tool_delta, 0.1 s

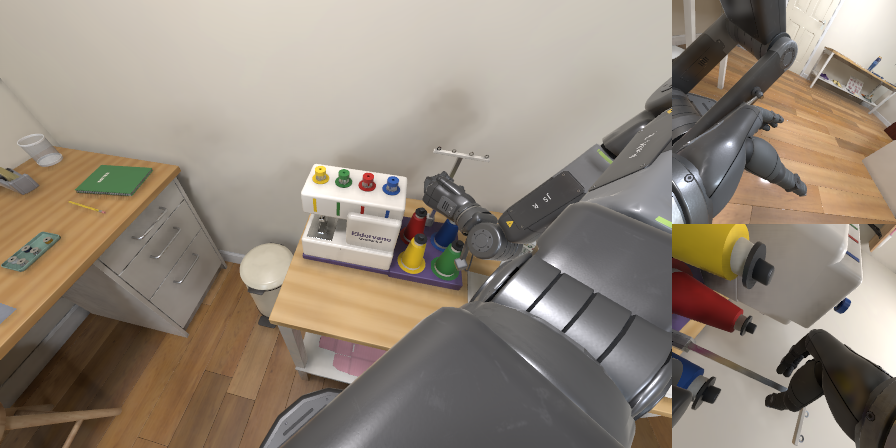R 272 442 512, 37 19 91, -92 -6 38, 31, tips 15 3 125, 18 49 121, 5 50 120, -10 38 59, -21 37 55. L -219 878 -344, 12 47 -88, -99 3 -12, 96, tips 15 12 123, 21 -106 124, 4 -106 125, -13 -107 122, -28 -104 102. Base. Head -37 49. Camera 1418, 1 76 65, 100 -1 0

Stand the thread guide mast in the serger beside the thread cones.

R486494500495506497507t500511500i506518504m502517505r500503507l500502505 L500500500 B500500500
